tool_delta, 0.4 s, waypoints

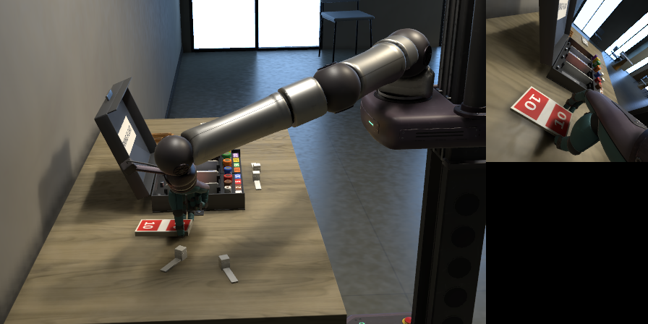R -139 651 1269, 0 100 1, 11 -1 99, 52, tips 15 14 124, 24 81 125, 7 81 125, -10 41 57, -22 41 52. Base. Camera 671, -1 37 93, 100 1 0

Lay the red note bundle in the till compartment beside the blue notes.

R457566430500489495485t502530493i499484498m500486497r500502499l500500499 B500501500
